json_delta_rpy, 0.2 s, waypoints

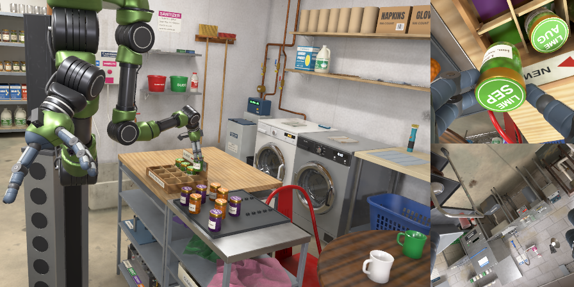R 287 -676 1304, 43 -70 -57, 88 19 43, 126, tips 0 -75 146, 12 74 147, -12 74 147. L 310 531 1010, 24 4 -97, -19 98 -1, 42, tips 0 29 145, 12 -30 147, -12 -29 147. Base. Camera 651 -1230 1549, -14 96 -25, 98 17 8

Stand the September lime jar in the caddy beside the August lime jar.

{"right": {"position": {"x": -0.1, "y": 0.0, "z": -0.1}}, "left": {"position": {"x": -0.7, "y": 0.4, "z": -42.2}, "grip": 0.22, "thumb": {"thumb_x": 0.0, "thumb_y": -14.5, "thumb_z": -3.4}, "index": {"index_x": 0.0, "index_y": 12.0, "index_z": -2.4}, "middle": {"middle_x": 0.0, "middle_y": 11.9, "middle_z": -2.9}}, "base": {"forward": 0.0, "left": -0.1, "turn_left": 0.0}}
